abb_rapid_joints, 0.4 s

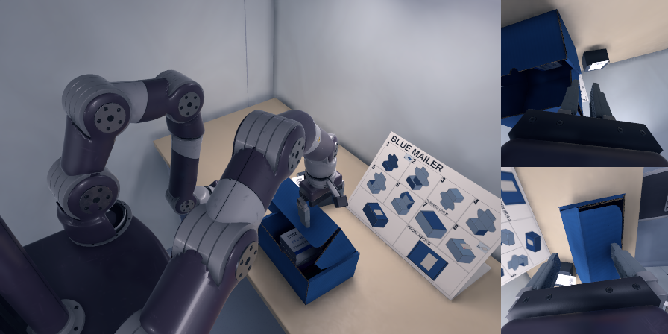R joints -27 63 -12 81 -6 41 -59, 550 40 248, 14 -1 -99, -99 0 -14, 94. L joints 10 27 66 102 -9 -73 -28, 439 223 188, 85 0 -53, 23 90 36, 24. Torso joints 906. Base. Camera 77 -409 951, 38 65 -66, 85 -53 -3
T_ROB_R: MoveAbsJ [-26.6,62.9,-11.8,80.7,-5.8,41.3,-59.3], vmax, fine, tool0;
T_ROB_R: g_MoveTo 94.0;
T_ROB_L: MoveAbsJ [10.2,27.1,65.8,102.3,-9.2,-73.0,-28.4], vmax, fine, tool0;
T_ROB_L: g_MoveTo 24.0;
Set_torso [906.5];
Set_base [0.0,0.0,0.0];

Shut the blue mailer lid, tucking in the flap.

T_ROB_R: MoveAbsJ [-26.6,63.4,-11.5,80.6,-6.2,40.2,-59.1], vmax, fine, tool0;
T_ROB_L: MoveAbsJ [17.0,30.5,68.4,97.7,-15.5,-76.8,-45.3], vmax, fine, tool0;
Set_base [-0.2,0.0,0.0];
